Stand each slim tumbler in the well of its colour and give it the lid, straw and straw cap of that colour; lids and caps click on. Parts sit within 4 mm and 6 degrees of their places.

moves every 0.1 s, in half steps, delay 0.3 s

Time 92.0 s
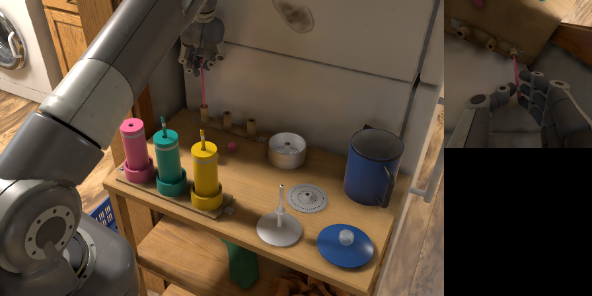C538 R481655542491594534401488509005t500484676i530509678m500513679r470511678e481561425

Rr500502500
Rm500497499
hold
R499490498
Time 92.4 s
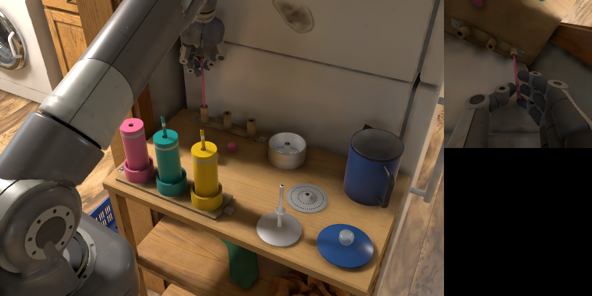C538 R481655542491594534401488509004t500485675i530508677m500513678r470509677e481561425

R499474498
R500452500
R500434500
R495428493
R487430481
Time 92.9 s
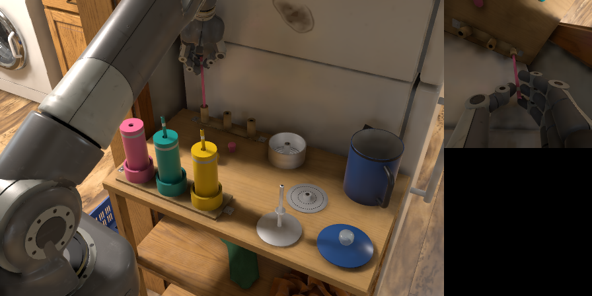C538 R481651542491594534401488509004t500485675i530508677m500513678r470510678e480558424

R476438462
R463448439
R453454423
R447456417
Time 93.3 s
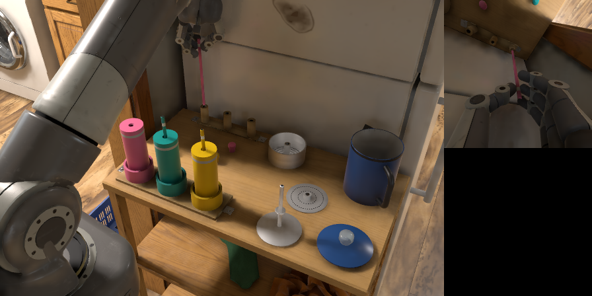C538 R479636539491594534401488508004t500485675i530508677m500513678r470510678e478548418

R449456416
R449456416
R449456416t500503499
R447456417
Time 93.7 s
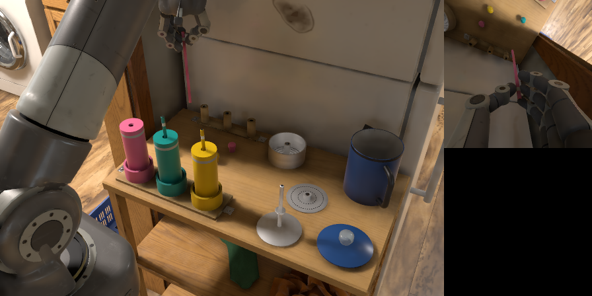C538 R468625521492593535401488509004t500485675i530508677m500513678r470510678e474530402

R447456417m500496499
R447458417
R447460417
R448464419
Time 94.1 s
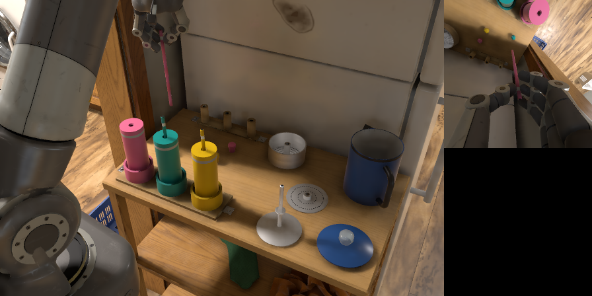C538 R458616505492593535401488509004t500485675i530508677m500513678r470510678e465517385

R453476430
R465494449
R480506469
R493506488
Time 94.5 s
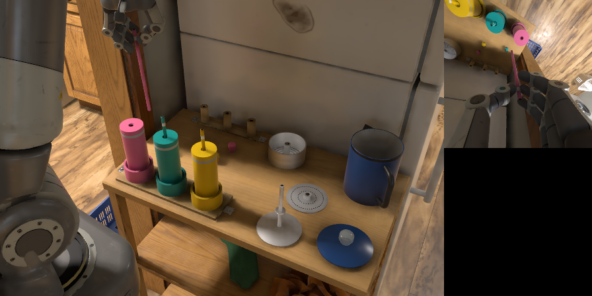C538 R445608485492593535401488509004t500485675i530508677m500513679r470510678e450508369

hold
hold
hold
R492506496504500505500
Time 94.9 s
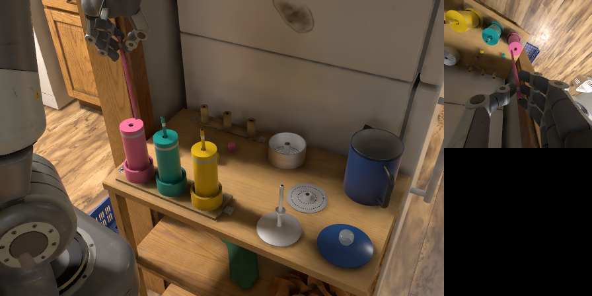C538 R442609481492594534401488509004t500485675i530508677m500513679r470510678e445507366

R487512494505500507500
R490518495504500505500
R493524498
R498528501
